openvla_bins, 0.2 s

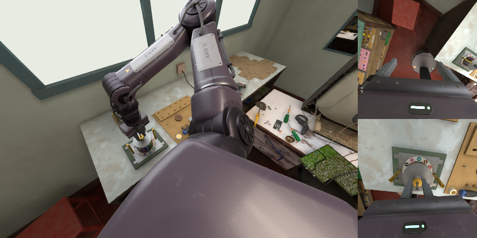R -183 83 573, 0 64 77, 62 -61 50, 25. L -474 207 187, 0 64 77, 45 -69 57, 110. Base. Head -63 50. Camera 613, 0 -64 -77

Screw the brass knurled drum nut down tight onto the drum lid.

128 128 128 128 186 198 34 128 128 128 128 128 128 255 128 128 128 128 128
